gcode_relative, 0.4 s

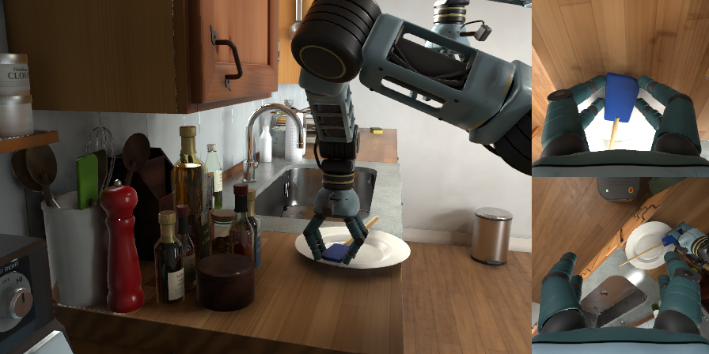R 412 15 355, 0 0 -100, 0 100 0, 112, tips 19 -66 131, 19 66 131, -19 66 131, -19 -66 131. L 431 263 50, 0 0 -100, 77 64 0, 39, tips 19 30 130, 19 -26 129, -19 -30 131, -19 29 131. Camera -243 803 397, 85 -48 -22, -49 -87 0

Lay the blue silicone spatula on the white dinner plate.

T2 G91 G1 X-0.3 Y-0.3 Z-6.8 A0.0 B0.0 C0.0 S24.6
